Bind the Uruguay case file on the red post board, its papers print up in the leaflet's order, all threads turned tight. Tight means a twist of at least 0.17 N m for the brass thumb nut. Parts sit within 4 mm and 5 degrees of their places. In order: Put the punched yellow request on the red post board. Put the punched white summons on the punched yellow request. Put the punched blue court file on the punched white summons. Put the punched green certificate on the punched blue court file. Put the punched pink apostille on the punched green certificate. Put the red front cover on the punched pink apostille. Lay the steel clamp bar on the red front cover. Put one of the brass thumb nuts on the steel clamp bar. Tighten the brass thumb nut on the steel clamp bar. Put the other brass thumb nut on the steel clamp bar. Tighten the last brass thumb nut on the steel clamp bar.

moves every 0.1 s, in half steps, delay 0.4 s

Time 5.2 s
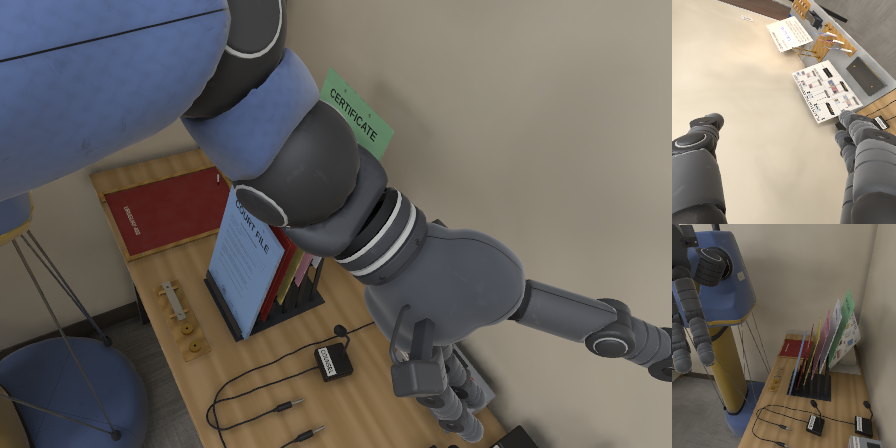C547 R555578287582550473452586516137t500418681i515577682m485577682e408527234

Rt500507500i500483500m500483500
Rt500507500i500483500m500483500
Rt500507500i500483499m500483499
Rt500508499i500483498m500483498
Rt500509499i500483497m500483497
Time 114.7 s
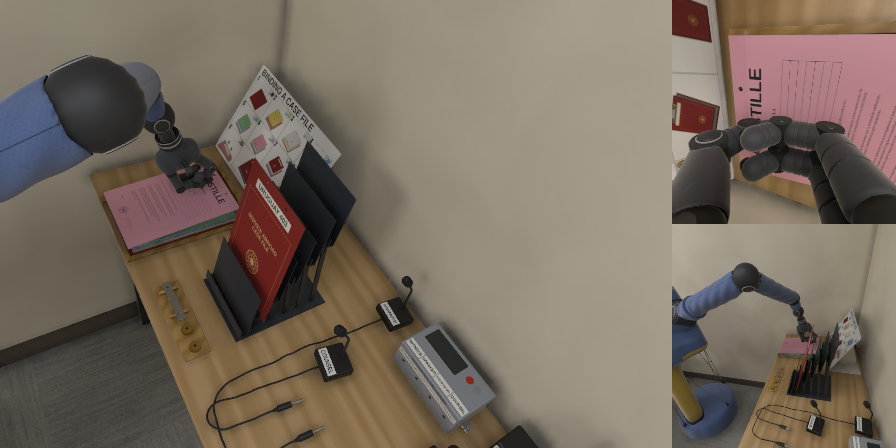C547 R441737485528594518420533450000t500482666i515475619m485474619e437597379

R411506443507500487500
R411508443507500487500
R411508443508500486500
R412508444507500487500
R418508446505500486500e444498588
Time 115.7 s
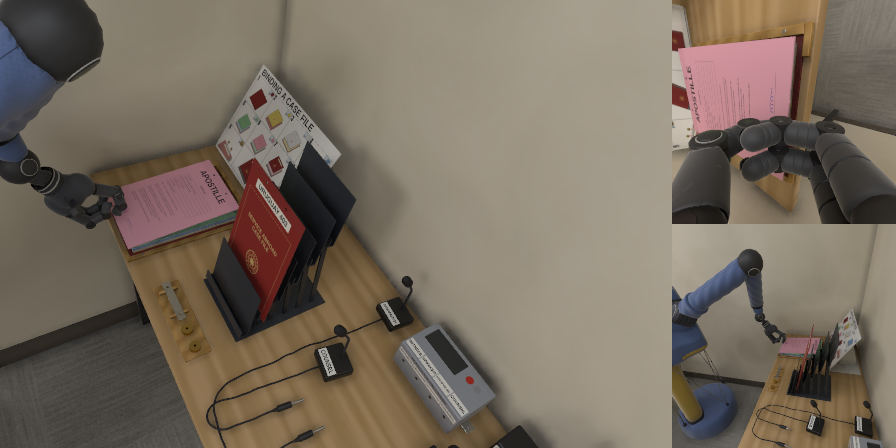C547 R396743456550581531432559457000t500482666i515475619m485474619e418589404

R510504503
R509496504t500501500
R508496506t500502498
R508496506t500502497
R508496506
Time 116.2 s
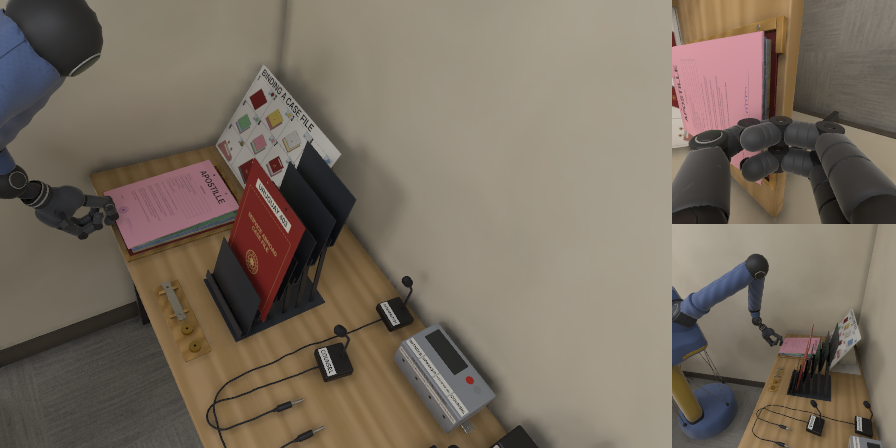C547 R396749456551580531433560457000t500483666i515475619m485474619e416593411

R508496506t500499498
R508496506t500498498
R506496505t500497498
R508496506t500494499
Rt500493499
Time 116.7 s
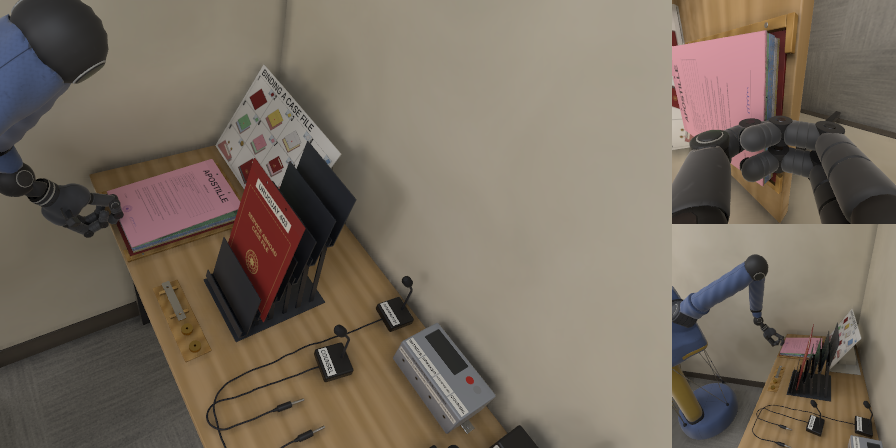C547 R398748458551580531433560457000t500485662i515475619m485474619e418594408

Rt500494499
Rt500498498
Rt500503498
Rt500508499
R490498493t500511501
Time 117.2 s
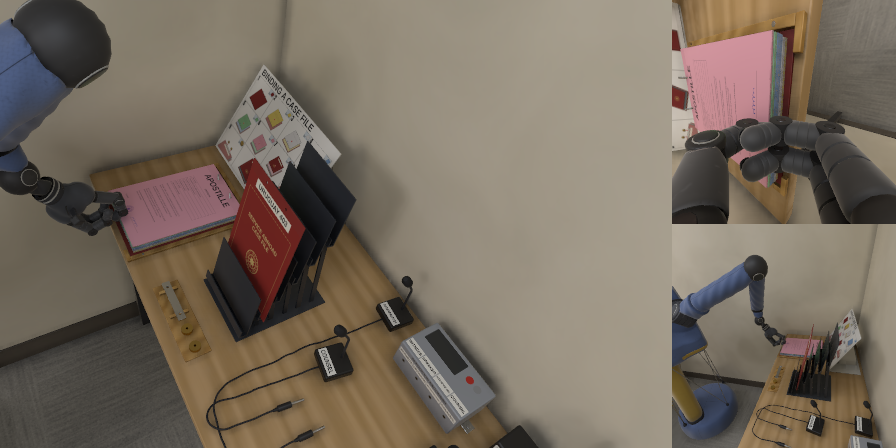C547 R400748459551580531433560457000t500482657i515475619m485474619e419594407

R482498487t500508503
R479496488t500499505
R479494488t500494506
R481490486t500493505
R484484488t500496504
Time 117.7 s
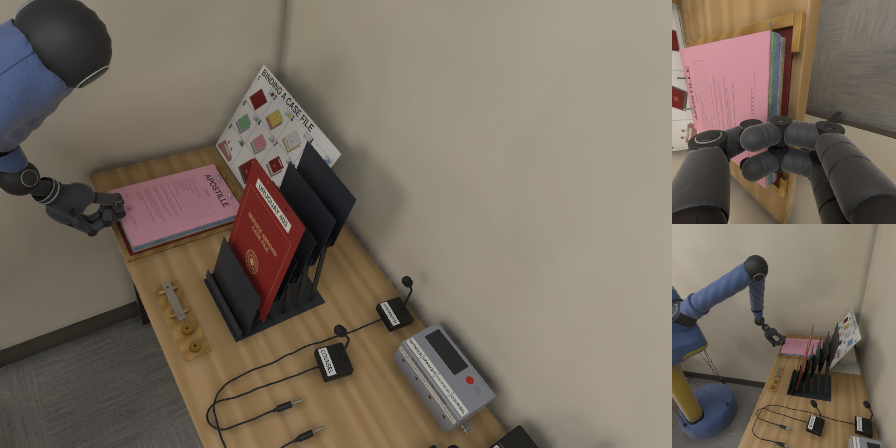C547 R399748458551580531433560457000t500491657i515475619m485474619e418594408

R489470492
R492460494t500500498
R497456498t500500498
R505458504499500502500t500501498
R529472518498500506500
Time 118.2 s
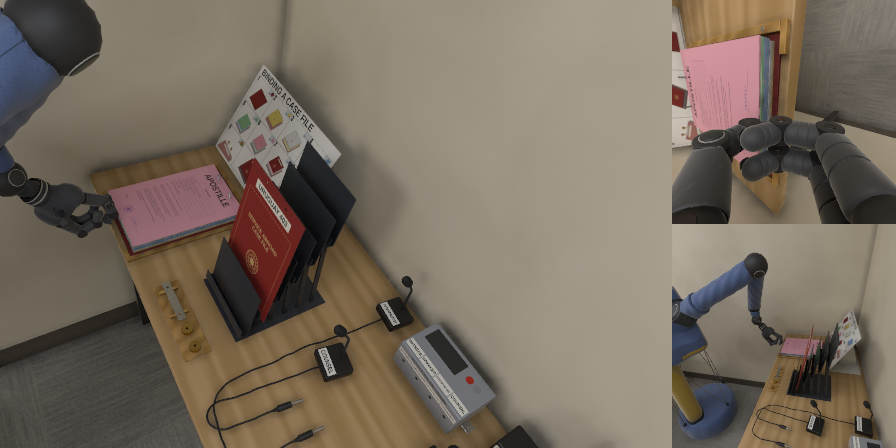C547 R395746455551580531433560457000t500484664i515475619m485474619e415592410

R554486534496502509500
R572494544493500513500
R579494552493500513500
R581492551493500513500t500499500
R580490553493500513500t500499501
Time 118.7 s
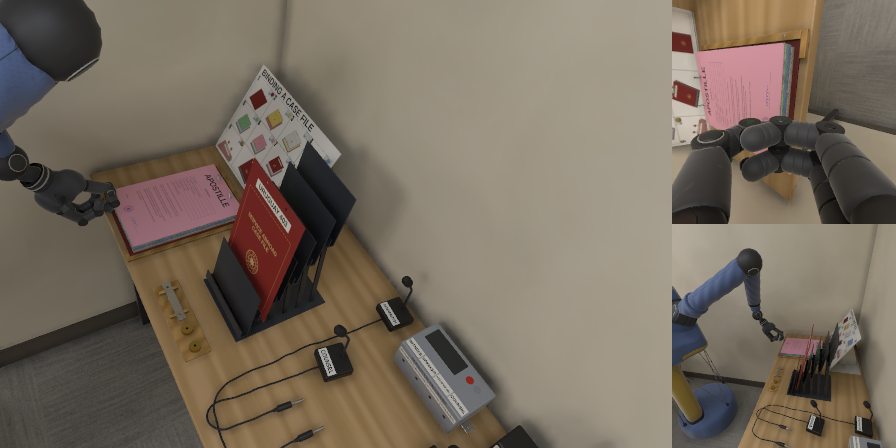C547 R400737459548583529430556456000t500485662i515475619m485474619e424588395

R581492551493500513500
R583492552493500513500t500499501
R586492552493500513500t500499502
R584492551493500513500t500499502
R581492551493500513500t500499502
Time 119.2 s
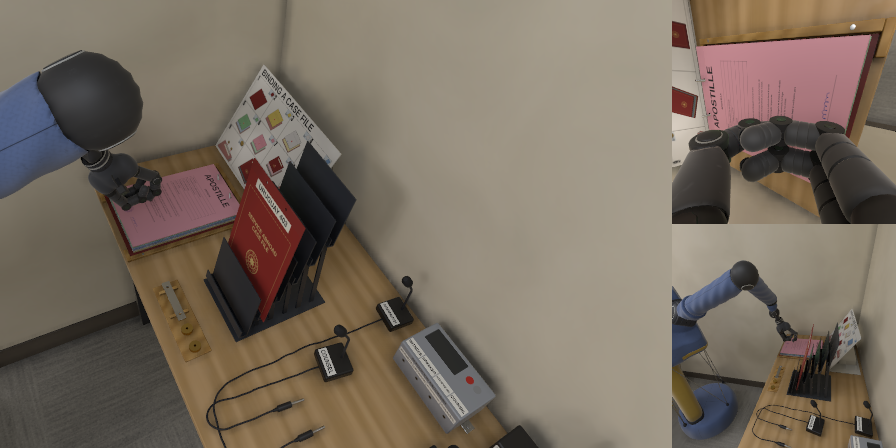C547 R422737473537590523424544452000t500485662i515475619m485474619e438598377

R581490551493500513500t500499502
R581492551493500513500
R583492550495502511500
R576492545495502511500
R564492538496500509500
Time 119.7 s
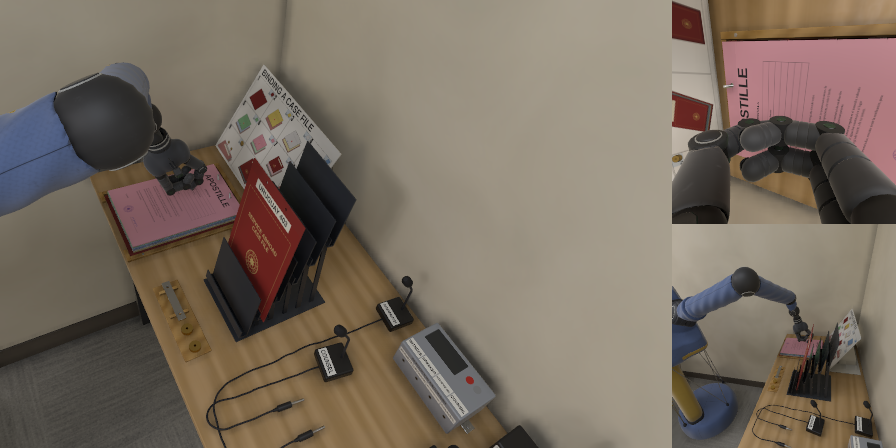C547 R443736485526595516419531450000t500483665i515475619m485474619e440602377

R548494529498500506500
R533494519498500503500
R516494509
hold
hold
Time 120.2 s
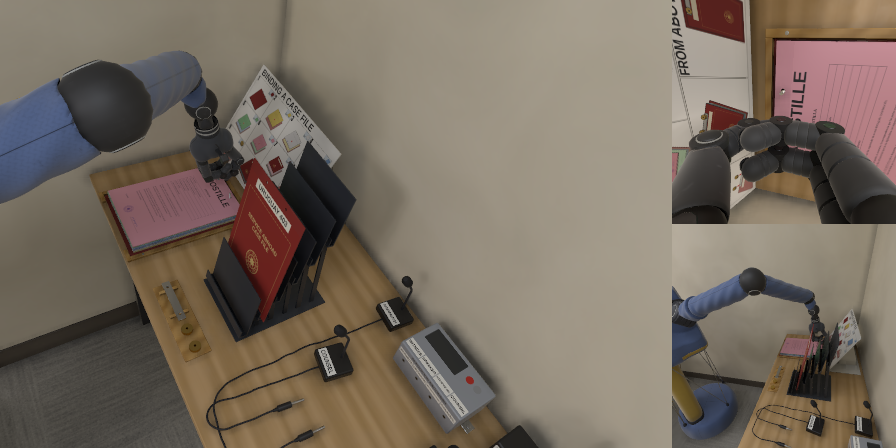C547 R464735498515598509416518449000t500483666i515475619m485474619e436604389

hold
hold
R494484495505500494500e508506489
R489466492508500489500
R483444483514500481500
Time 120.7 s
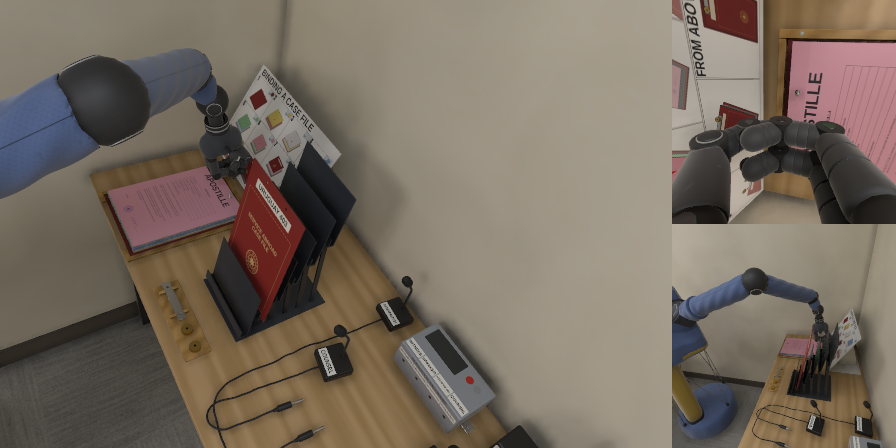C547 R466735500515599509416517448000t500483666i515475619m485474619e435605391

R478428476516500474500
R477418466515500476500e520484435
R482414460510500480500e521490434
R486414451508500481500
R486414448509500484500
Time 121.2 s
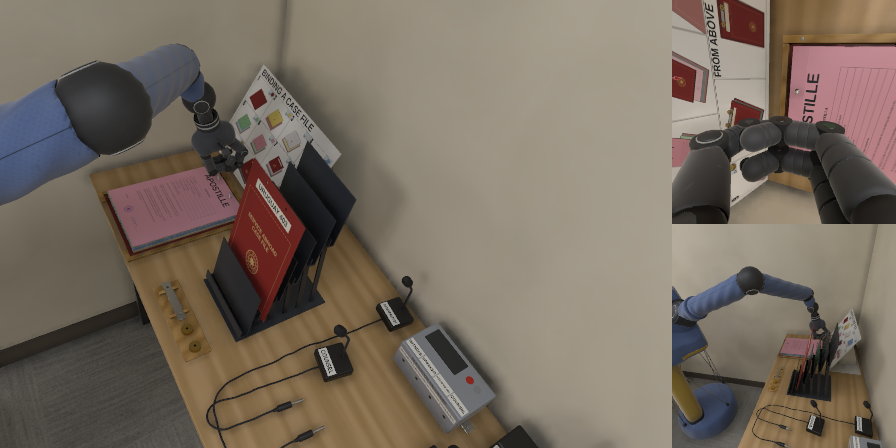C547 R463725497527594518419533451000t500483666i515475619m485475619e438600380

R485412445508500486500
R488412445505502486500
R487408443505502486500
R485408445505502486500e494470439
R488408442506500485500e470432439
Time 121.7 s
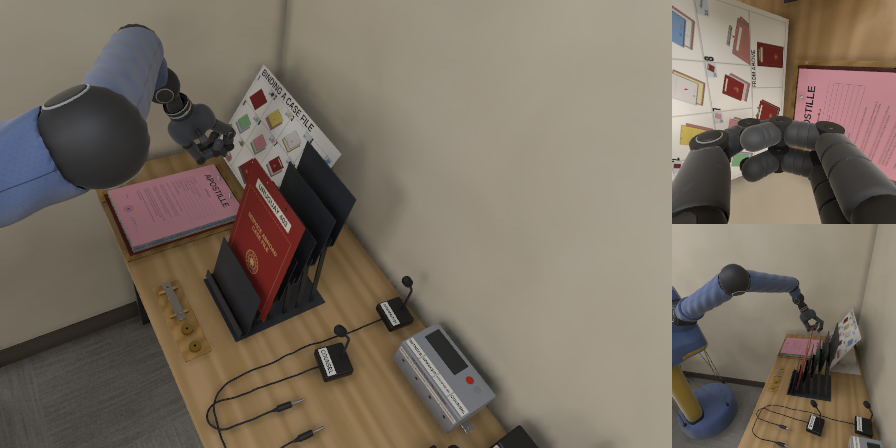C547 R460702485542587527426550455000t500483666i515475619m485475619e443596359

R489410440506502485500e457414437
R495412435508502486500e457424430
R506422430508502486500e474456417
R521434426509500484500e488484410
R534452426509500484500e501508410
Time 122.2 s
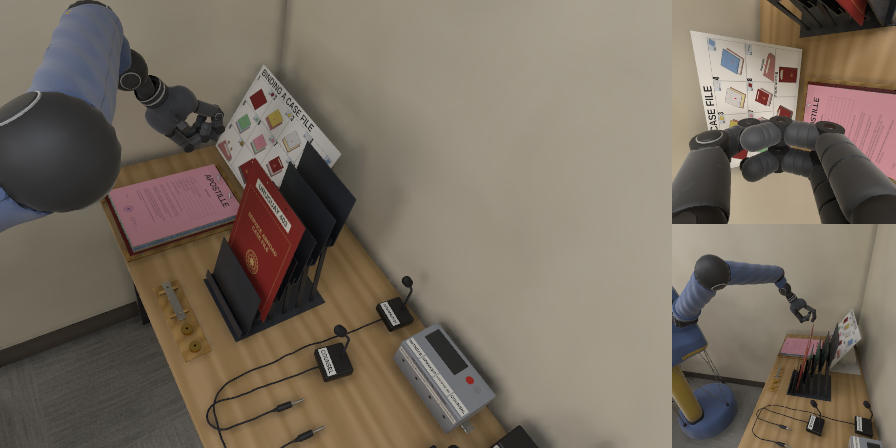C547 R457678470553578533433562459000t500483666i515475619m485475619e438581341

R541464426508502486500
R547476428508502486500
R553482430506502485500
R557488428508500486500
R560490427508500486500
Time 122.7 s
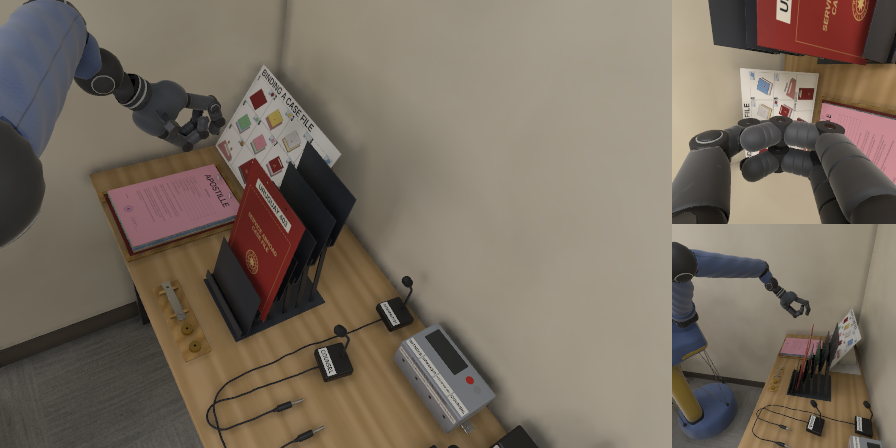C547 R464663451563567539442574465000t500483666i515475619m485475619e434576316

R562492424508502486500
R565492424508502486500
R569494429505502489500e482528408
R570498440505500494500e484528427
R559500459e492526450
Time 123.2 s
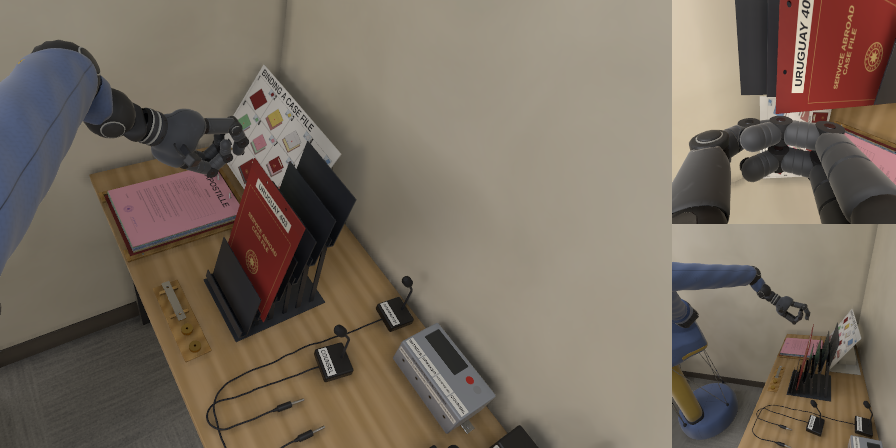C547 R479660434570557543451582470000t500483666i515475619m485475619e433582295

R542502473501500498500
R522500486
hold
hold
hold
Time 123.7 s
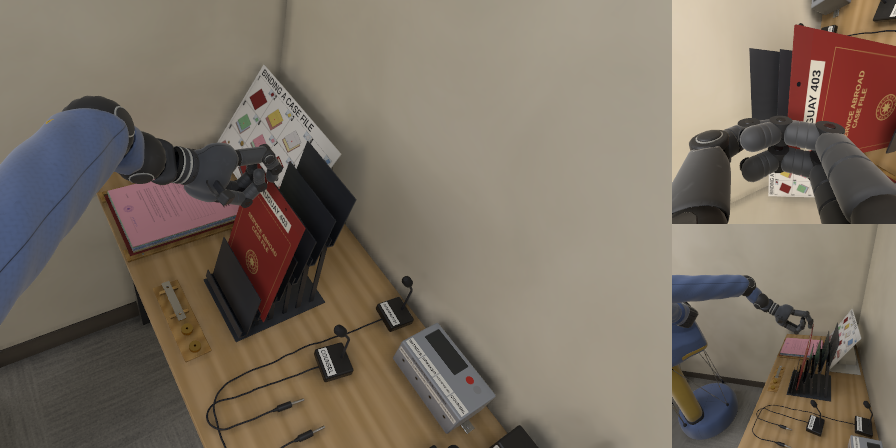C547 R498660418574550545457586474000t500483666i515475619m485475619e429589273

hold
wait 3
R496496502
hold
hold
R510510507500502497500
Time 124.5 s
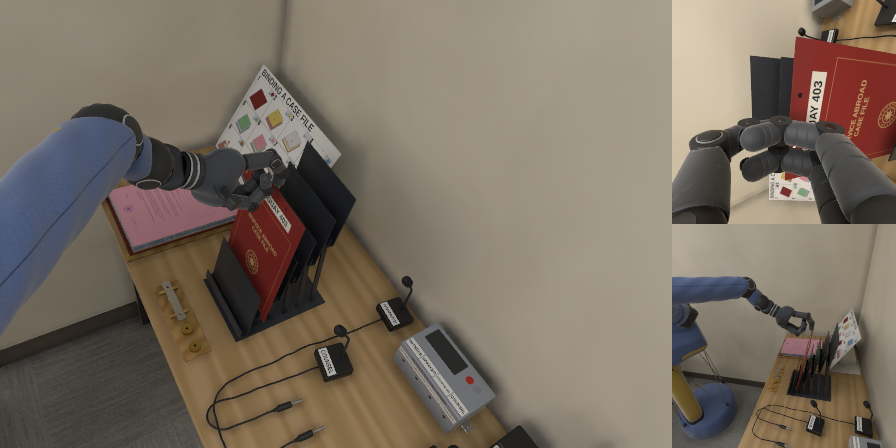C547 R499660417574550545457586474000t500483666i515475619m485475619e429590273

R521522515501504496500
R520528517500504497500
R515526511
R503522502
R495518496
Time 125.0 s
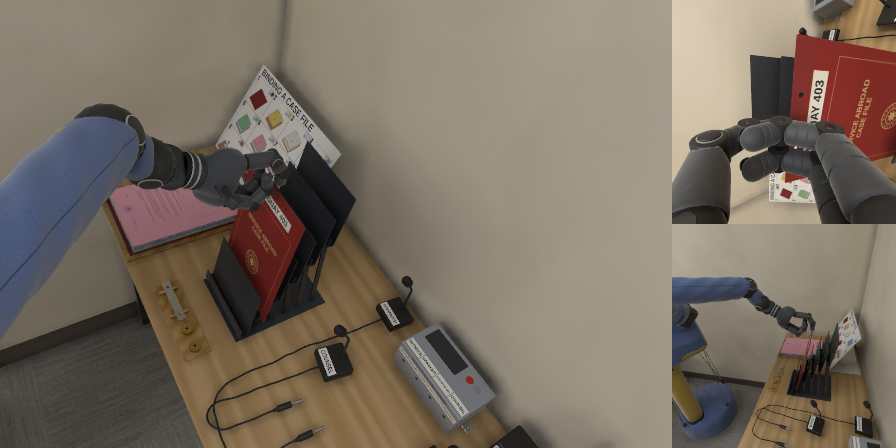C547 R501663419575549544458587475000t500483666i515475619m485475619e431591276

R491510496500500497500
R491506496501500496500
R491502496504500495500
R491502496504500495500
R492502494502500494500
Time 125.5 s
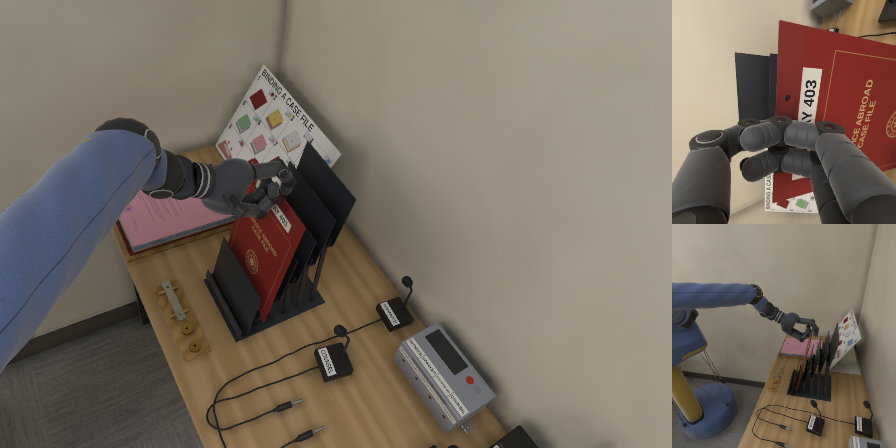C547 R503669420576549543459587475000t500483666i515475619m485475619e433593278

R492502497504500495500
R496498499502500497500
hold
hold
hold
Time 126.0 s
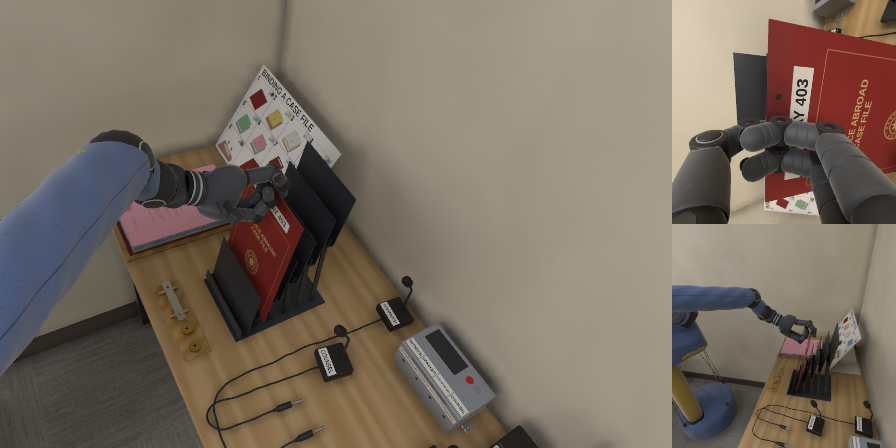C547 R502670419578544544463590477000t500483666i515475619m485475619e433594277

Rt500514497
Rt500518492
Rt500517492
Rt500517491
R497498498t500516490m500500501
Rt500516490i500499500m500500502
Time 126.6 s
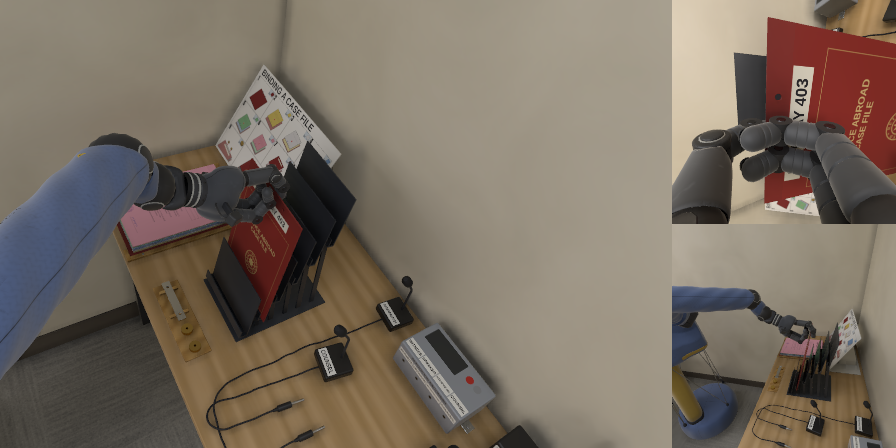C547 R502670419579543544463590477000t500490665i515475619m485475619e433594277

Rt500516490i500499501m500499504
hold
Ri500499502
Rt500515489m500499504
hold
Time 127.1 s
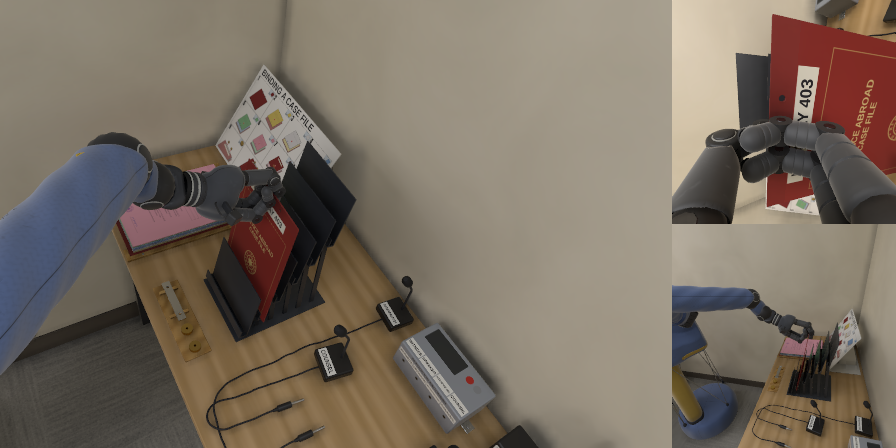C547 R501670419579543544463590477000t500501661i515475618m485475618e433594276

hold
R498494506
R496486512
R490480525i500501500m500500499
R481478536
R468484551
R459492564i500498501
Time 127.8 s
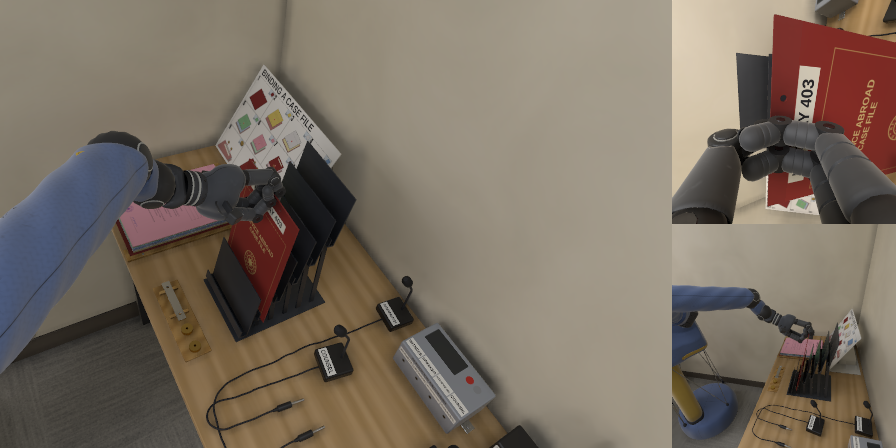C547 R502669420578544544463590477000t500503661i515474619m485474619e433593277

R449496577i500497502m500497500
R446498585i500496501m500496500
R446496585501502498500
R447496580
R454496568
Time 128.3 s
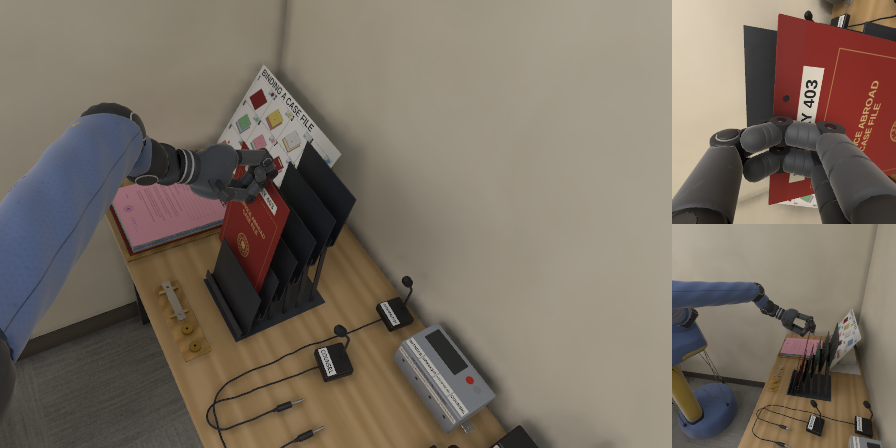C547 R495666433578543544463590477000t500504661i515476618m485476618e440594293

R463496555e525536572
R466494547e528552564
R467494545e524548562
R470496545
R471496543
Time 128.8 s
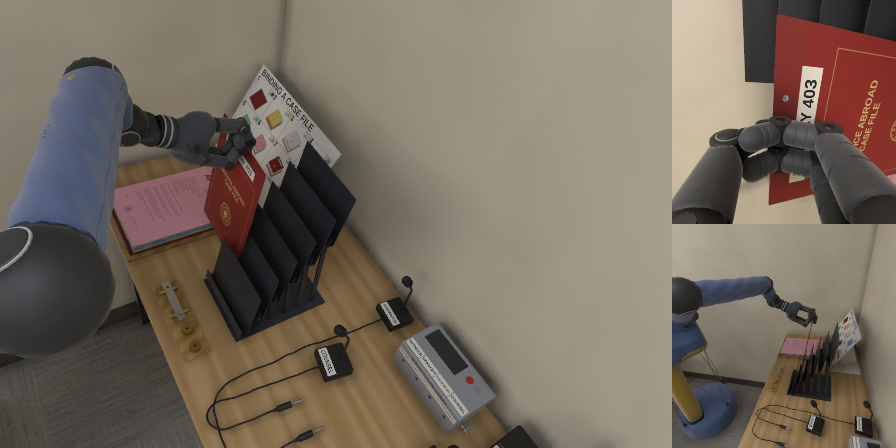C547 R482667454579543544463590478000t500503661i515474619m485474618e448601318

R469494539
R470494538e484468550
R468494538e467434553
R460494542e454418560
R454494546e459436564
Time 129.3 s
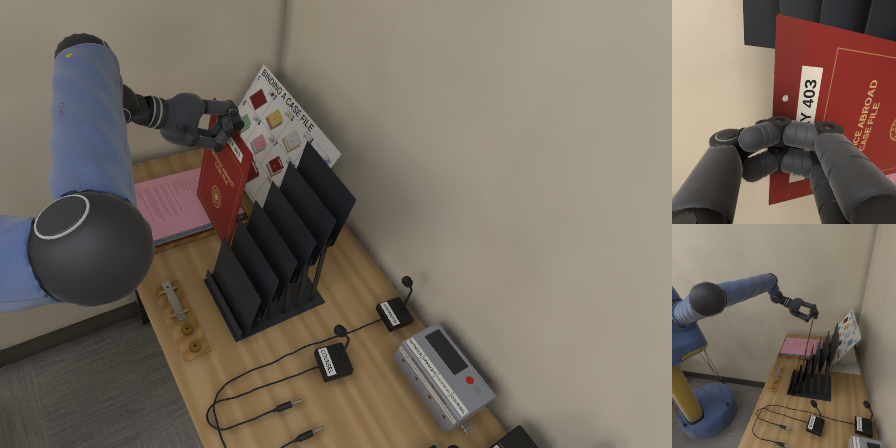C547 R474667467579543544463590478000t500503661i515474619m485474618e450603335

R444496541498498503500e467462563
R424496537498498506500e463462565
R406494521498498506500
R395494498498496506500
R395494478497496508500
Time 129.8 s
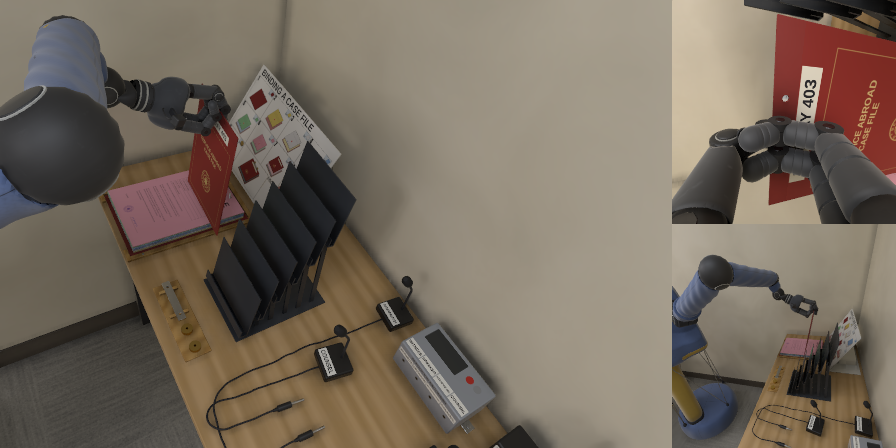C547 R466666478579542544464591478000t500503661i515474619m485474618e439586350

R405498468499498509500
R419510469497498508500e468468521
R440528477e451456527
R462538485e442450532
R481532492e460468525
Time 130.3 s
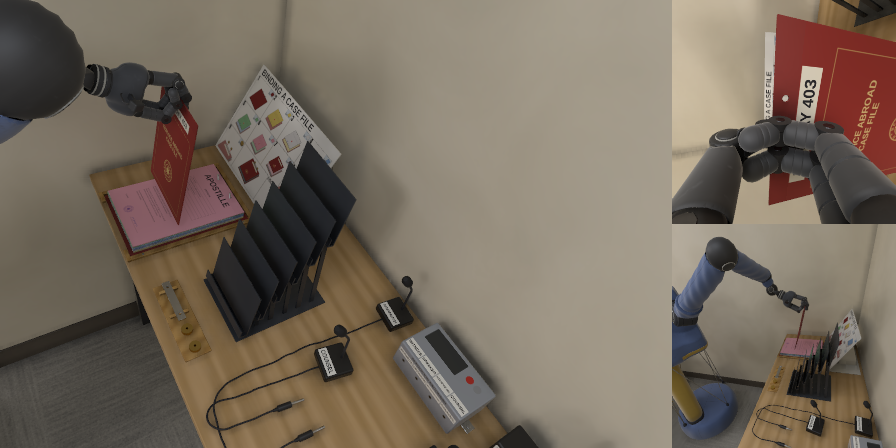C547 R439666481576547545460588476000t500503661i515474619m485474618e425571365

R494522495498500503500e489492512
Re507506500
hold
hold
hold
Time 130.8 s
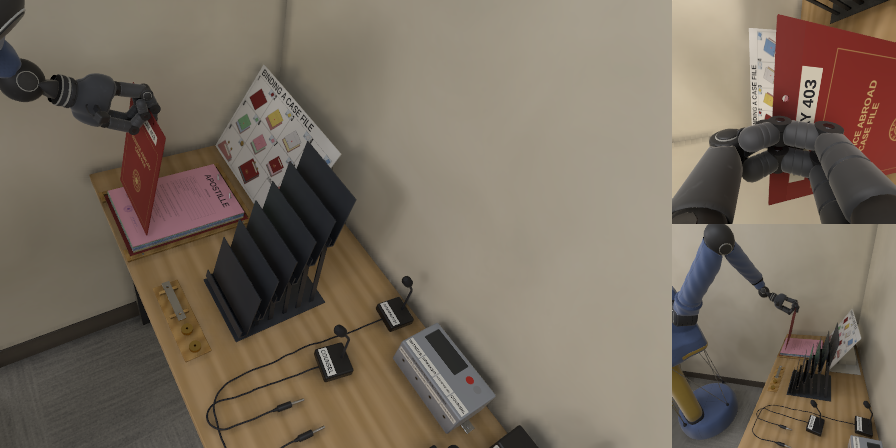C547 R428674477574549545458587474000t500503661i515474619m485474618e412560373

hold
hold
hold
R498496496
R499496494
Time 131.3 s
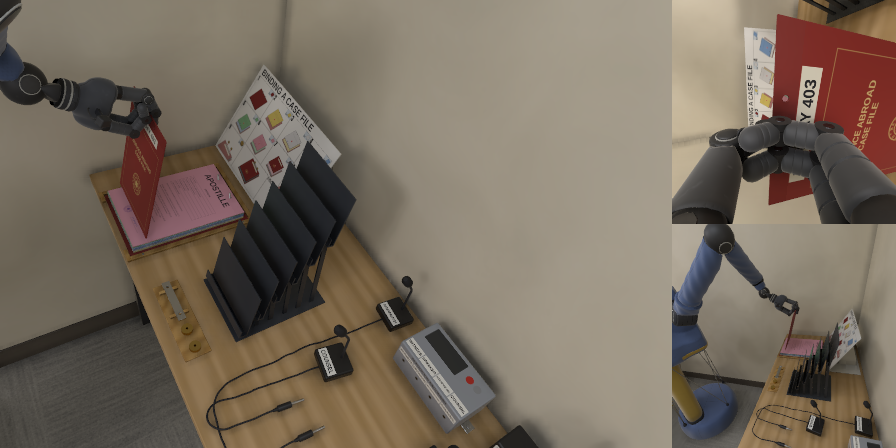C547 R428675477574550545457587474000t500503661i515474619m485474618e412560372

hold
hold
hold
R502508504498500503500
R509518511494500505500
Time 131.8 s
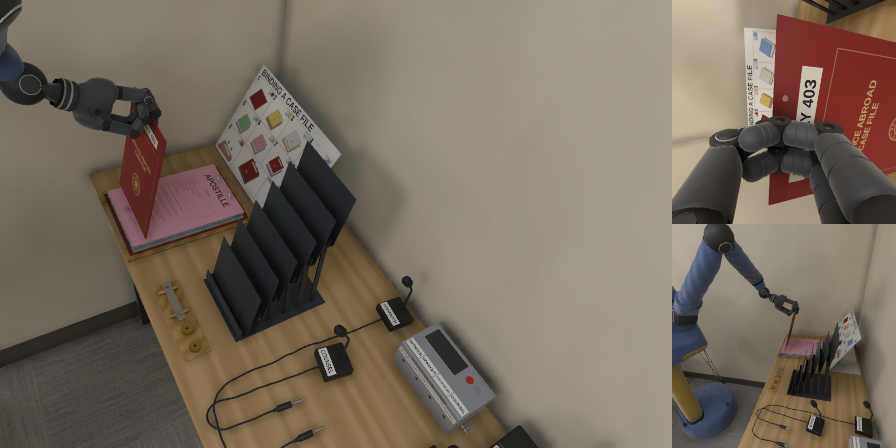C547 R428675476574550545457586474000t500503661i515474619m485474618e413560372

R528524520489500512500
R545524530488500521500
R562528537486500527500
R570536540483500530500
R567544541481498533500
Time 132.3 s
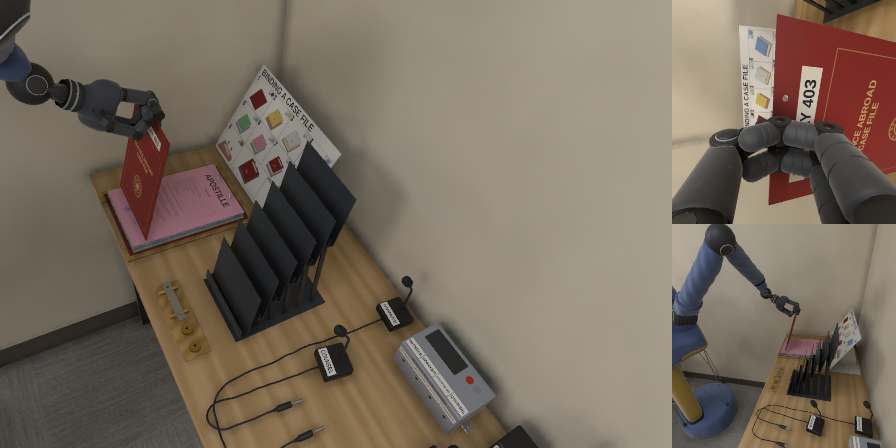C547 R431679479572555543454583470000t500503661i515474619m485474618e416564371

R562550540481498533500
R557556537481498533500
R553560533481500533500
R546564528481500533500
R539566521482500532500
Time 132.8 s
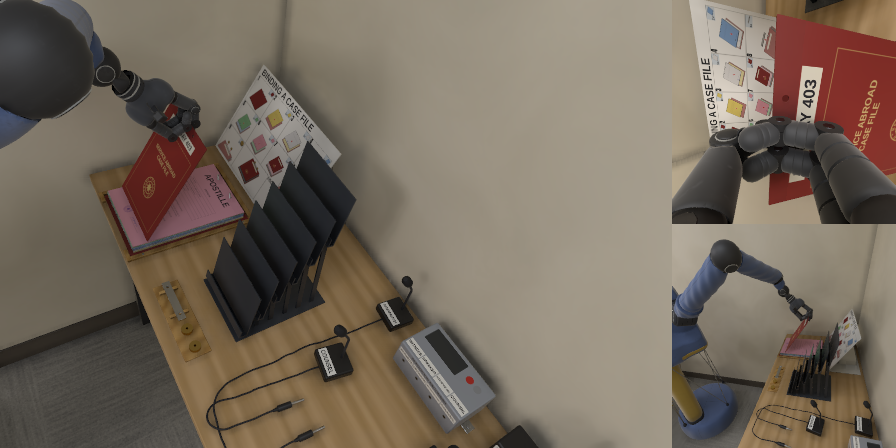C547 R449691490553579531433562458000t500503661i515474619m485474618e430579368

R528570515482500532500
R520572510482498532500
R516576509482498532500
R513578507482500532500e485552583
R508578503482502532500e475548590
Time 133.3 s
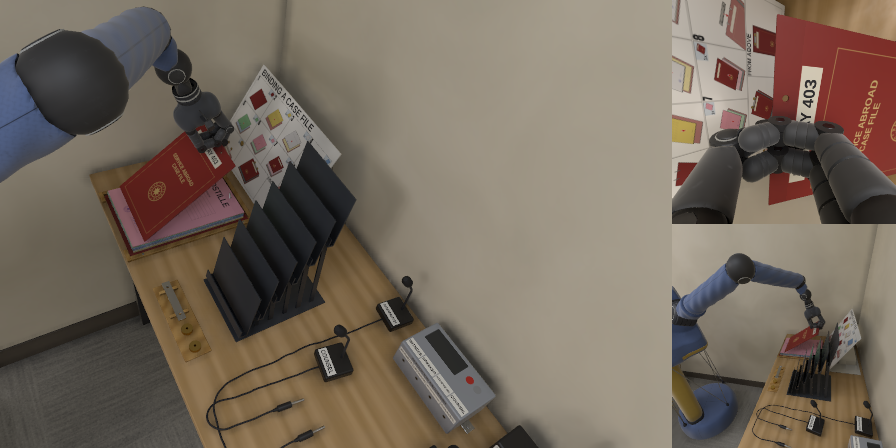C547 R460711497526595514419530450000t500503661i515474619m485474618e433591380

R504572501485500528500e476554584
R501560498488500523500
R500548497489500519500
R498534496492500514500
R497520498496500509500
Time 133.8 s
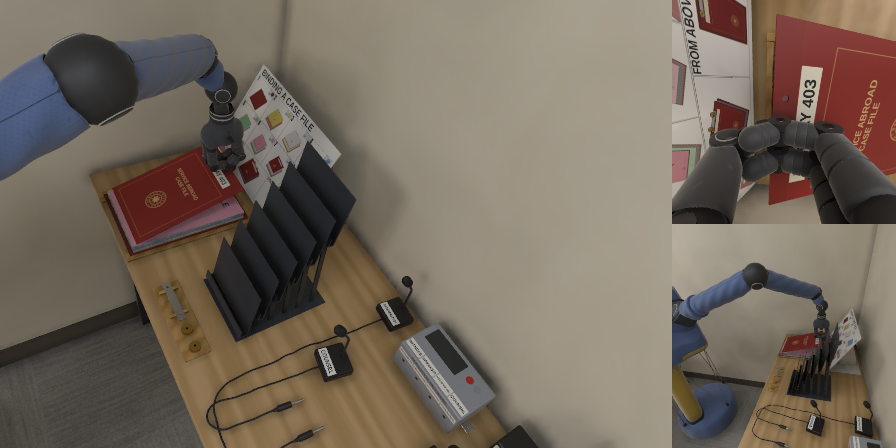C547 R463733499498600497415497447000t500503661i515474619m485474618e428603401

R498508496
hold
hold
hold
hold
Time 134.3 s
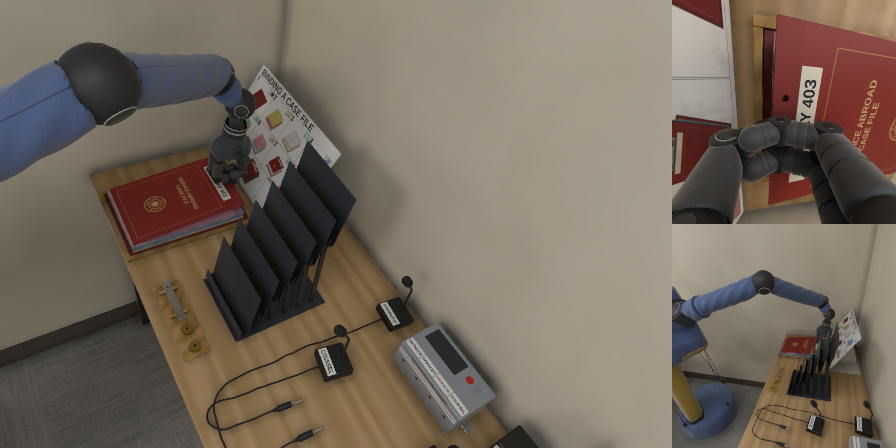C547 R463742498486599490417483447000t500503661i515474619m485474618e426611410

R495498496500500503500
R492502497
R495502496499500504500
R497502498
hold
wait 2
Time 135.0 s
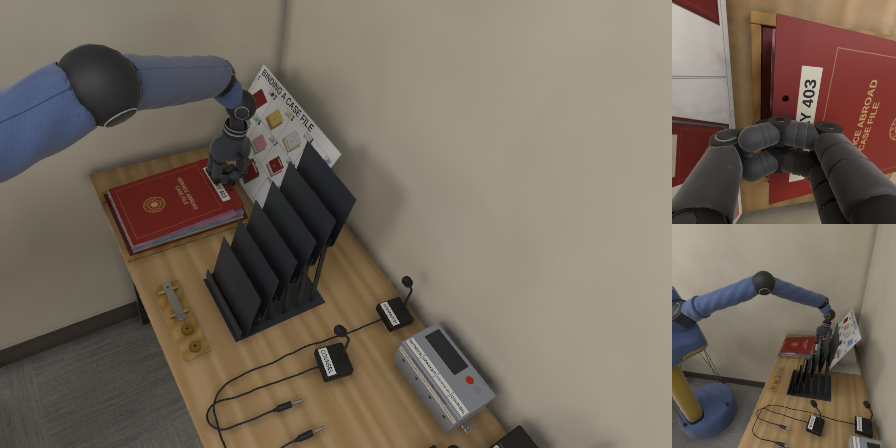C547 R462743498485598490417482447000t500503661i515474619m485474618e426612410

hold
Rt500492505i500501501m500501501
Rt500488504i500502501
Rt500491501m500502502
Rt500491500i500502501
Rt500492500i500500501m500501500
